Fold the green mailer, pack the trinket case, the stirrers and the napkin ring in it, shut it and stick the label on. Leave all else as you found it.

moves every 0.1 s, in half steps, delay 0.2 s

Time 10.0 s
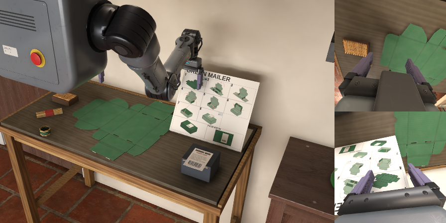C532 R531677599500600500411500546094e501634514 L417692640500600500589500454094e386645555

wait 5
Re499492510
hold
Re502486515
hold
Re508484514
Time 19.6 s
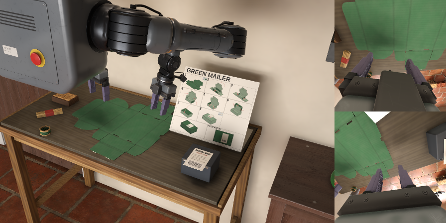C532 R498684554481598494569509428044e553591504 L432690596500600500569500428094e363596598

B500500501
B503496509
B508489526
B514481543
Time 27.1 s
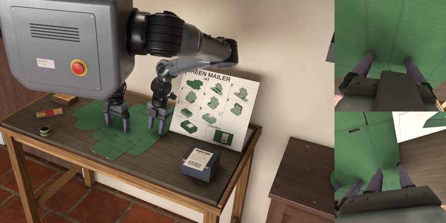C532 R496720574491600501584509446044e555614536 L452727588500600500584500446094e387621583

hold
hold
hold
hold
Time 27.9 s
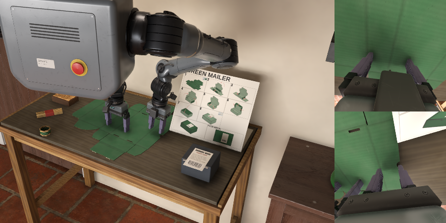C532 R496720574491600501584509446044e555614536 L452727588500600500584500446094e387621583

R499504498 L471510489
R498506497 L464510486
R498506497 L467510487
R501506497 L475510489
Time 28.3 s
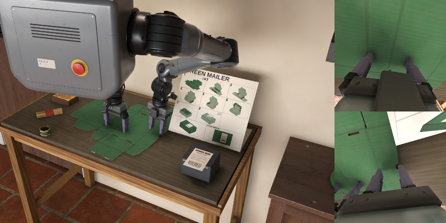C532 R497720574491600502584509446044e555614536 L450727587501600501584500446094e385620583

L483512491
L489514493
hold
L492516493
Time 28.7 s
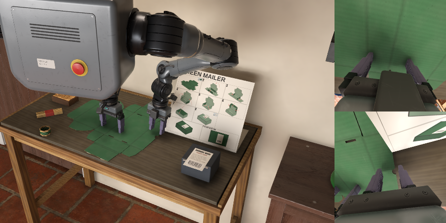C532 R497721574491600501584509446044e555614536 L446727586501600501584500446094e381620583

hold
hold
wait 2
R497500495
hold
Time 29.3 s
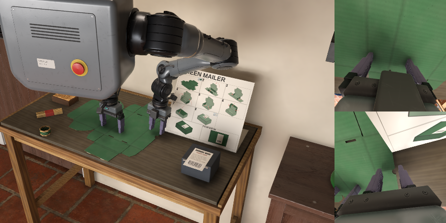C532 R497721574491600501584509446044e555614536 L446727586501600501584500446094e381620583

hold
R498502497
hold
hold
hold
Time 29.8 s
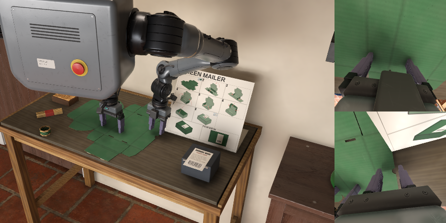C532 R496721574491600501584509446044e555614536 L446727586501600501584500446094e381620583

hold
hold
hold
hold
hold
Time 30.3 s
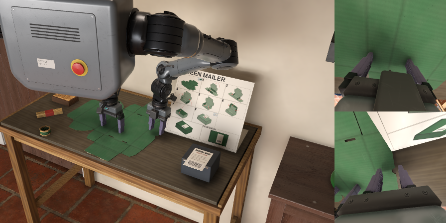C532 R496721574491600501584509446044e555614536 L446727586501600501584500446094e381620583

hold
hold
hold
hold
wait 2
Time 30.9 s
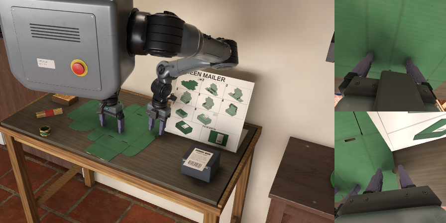C532 R496721574491600501584509446044e555614536 L446727586501600501584500446094e381620583

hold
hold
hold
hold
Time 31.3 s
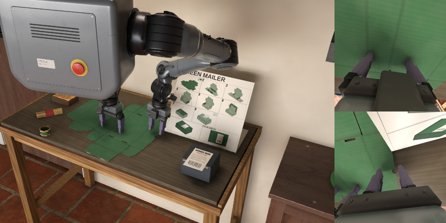C532 R496721574491600501584509446044e555614536 L446727586501600501584500446094e381620583

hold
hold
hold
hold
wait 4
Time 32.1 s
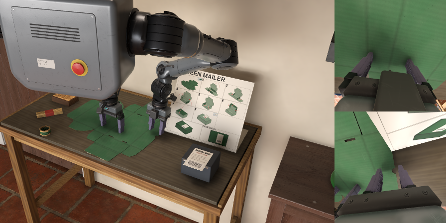C532 R496721574491600501584509446044e555614536 L446727586501600501584500446094e381620583

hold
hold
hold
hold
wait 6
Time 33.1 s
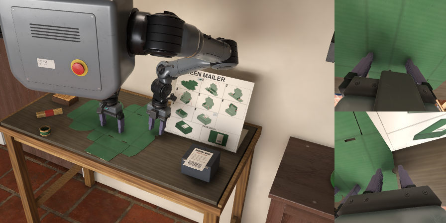C532 R496721574491600501584509446044e555614536 L446727586501600501584500446094e381620583

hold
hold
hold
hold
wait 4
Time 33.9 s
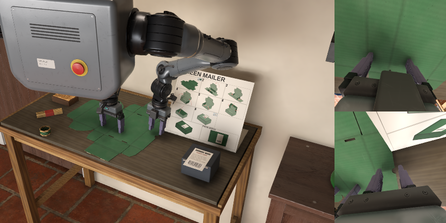C532 R496721574491600501584509446044e555614536 L446727586501600501584500446094e381620583

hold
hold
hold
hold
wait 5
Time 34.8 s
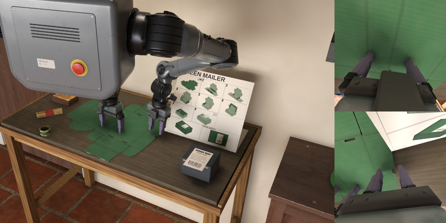C532 R496721574491600501584509446044e555614536 L446727586501600501584500446094e381620583

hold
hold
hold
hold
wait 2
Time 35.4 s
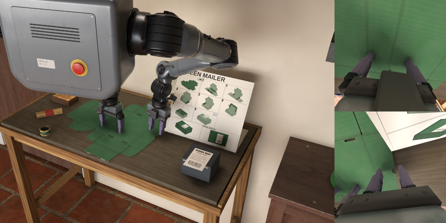C532 R496721574491600501584509446044e555614536 L446727586501600501584500446094e381620583

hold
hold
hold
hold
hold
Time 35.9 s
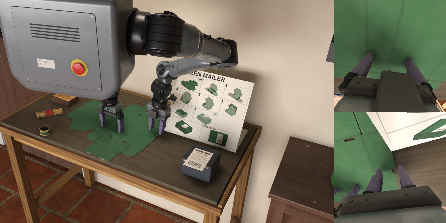C532 R496721574491600501584509446044e555614536 L446727586501600501584500446094e381620583

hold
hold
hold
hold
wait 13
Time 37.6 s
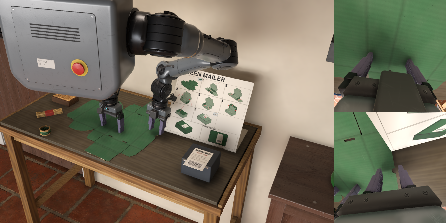C532 R496721574491600501584509446044e555614536 L446727586501600501585500447094e381620583

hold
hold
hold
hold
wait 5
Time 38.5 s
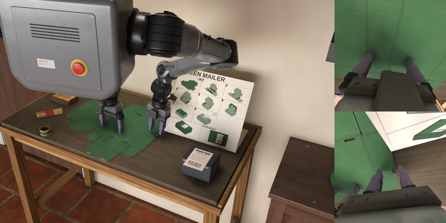C532 R496721574491600501584509446044e555614536 L446727586501600501585500447094e381620583

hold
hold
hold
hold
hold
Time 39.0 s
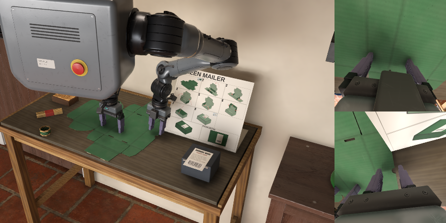C532 R496721574491600501584509446044e555614536 L446727586501600501585500447094e381620583

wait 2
R497502502500500496500
R492502507498500492500 L493518495
R485504513495500487500
R484508521491500480500 L493520495
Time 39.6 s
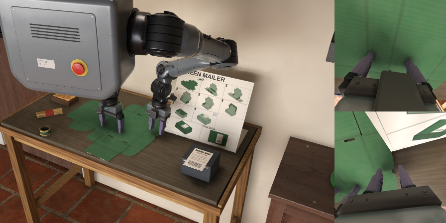C532 R496722574492600501584507446044e554615536 L446727586501600501585500447094e381620583

R487508530491500480500
R497506534492500482500
R510506533491500484500
R515508535493500488500
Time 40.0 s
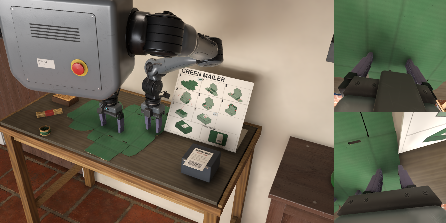C532 R493723579504600496584494446044e542616545 L446727586501600501585500447094e381620583

R521510532495500491500
R519510526496500493500
R517508513
R516510504501500497500
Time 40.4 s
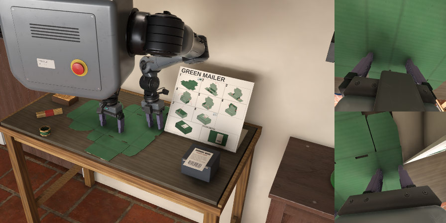C532 R496725587514599491583483447044e530616550 L446727586501600500585500447094e381620583

R521510500
R525508495
R528508493
R529510490
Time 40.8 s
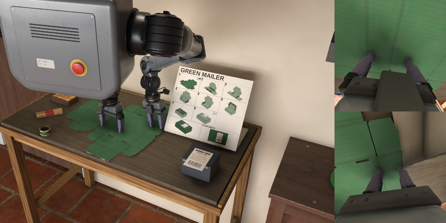C532 R497725588514598490584483448045e529616551 L446727586501600501585500447094e381620583

R527510487
R531510485
R530510483 L492520493
hold
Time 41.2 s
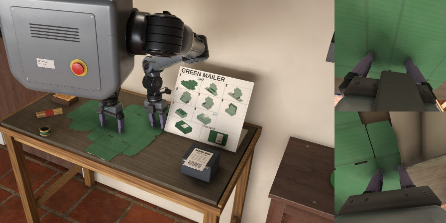C532 R499725588514599491584484448043e531615550 L446727586501600501585500447094e382620583

R522508483
R514506485
R510506485
R507504489e491496505
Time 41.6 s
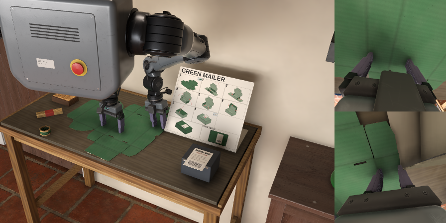C532 R500725588514599491583483447042e532615550 L446727586501600501584500446094e382620583

hold
R509506488
hold
hold
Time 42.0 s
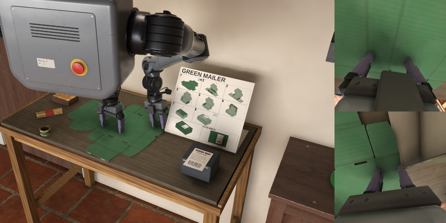C532 R500725588515598491583482447043e531615550 L446727586501600501584500446094e382620583

R507504489
R508502491 L490522494
R512500489 L488524495
R515498489 L485524497
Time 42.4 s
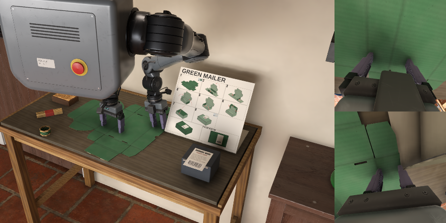C532 R500725587515598491583482447042e531615550 L446727586501600501584500446093e382620583

R517498490498502497500 L483524498
R521500488498502497500 L482524501
R524502486 L480524502
R526502485 L480524502
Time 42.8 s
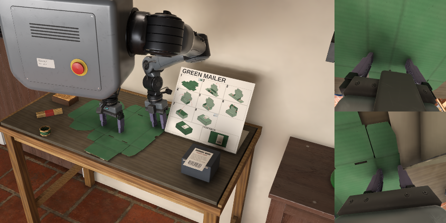C532 R500724587515598491583483447042e532614550 L446727586501600500584499445092e381620583

R527502487 L480524502
R527502487
R528502489 L483524498
hold
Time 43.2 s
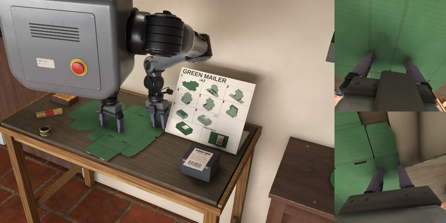C532 R501724586513599491583484446041e534614549 L445727586501600500584499445092e381620583

hold
hold
hold
hold
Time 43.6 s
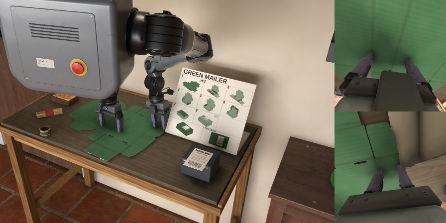C532 R501724586513599490583484446042e535614549 L445727587501600500584499445093e380620583

hold
hold
R523504492
hold
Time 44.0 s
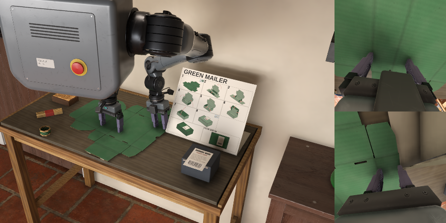C532 R501724586514599490583483446042e535614549 L445727587501600500584499445093e380620583

hold
hold
hold
hold
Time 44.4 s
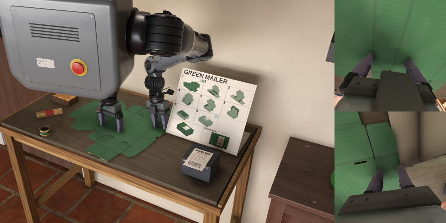C532 R502724585514599490582483446042e535614549 L445727587501600500584499445093e380620583

hold
hold
hold
hold
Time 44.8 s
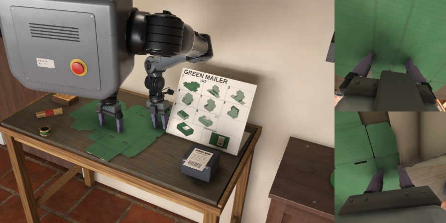C532 R502724585514599490582483446042e535614549 L444727587501600500584499445093e380620583

hold
hold
hold
hold
